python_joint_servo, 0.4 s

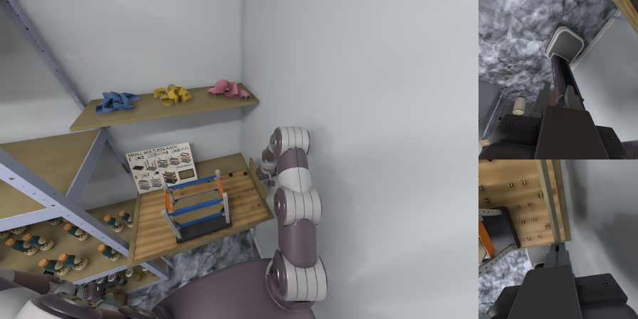R joints 18 46 2 99 0 24 -18, 502 -334 286, 13 -4 -99, -1 -100 4, 5. L joints 54 10 50 105 0 35 -34, 187 361 273, -20 -28 -94, 36 -91 19, 31. Torso joints 987. Base. Camera 22 -26 987, 68 -23 -69, -32 -95 0
right.servo_j([0.318, 0.810, 0.043, 1.721, 0.003, 0.426, -0.318])
right.gripper.move(0.005)
left.servo_j([0.944, 0.181, 0.868, 1.825, 0.000, 0.614, -0.601])
left.gripper.move(0.031)
torso.move(0.987)
base.move(0.000, 0.000, 0.000)

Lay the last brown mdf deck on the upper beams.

right.servo_j([0.329, 0.563, 0.151, 2.028, -0.062, -0.086, -0.272])
right.gripper.move(0.000)
left.servo_j([0.943, 0.182, 0.868, 1.825, 0.001, 0.614, -0.601])
